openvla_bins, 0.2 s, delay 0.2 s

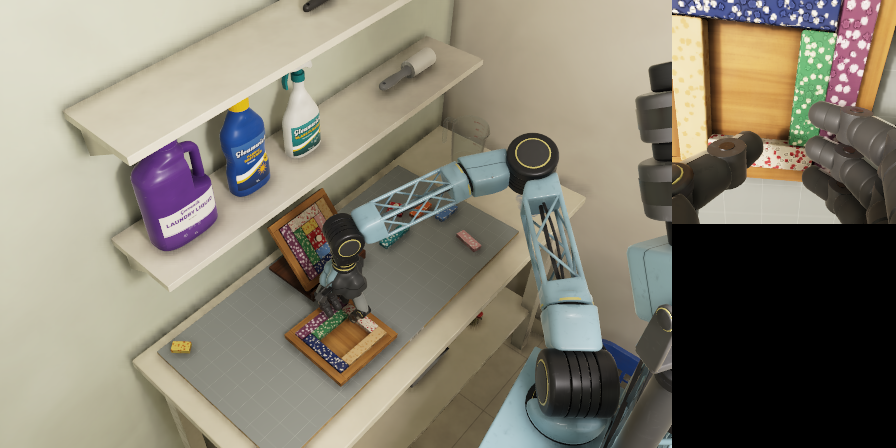R 25 223 1767, 3 70 71, -74 -47 49, 34, tips 0 -29 175, 30 28 178, 0 28 178, -30 28 178. Base. Camera 1494, -3 -70 -71

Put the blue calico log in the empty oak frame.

128 128 128 128 128 128 124 128 104 134 128 163 130 128 152 133 128 163 130 128 128 128
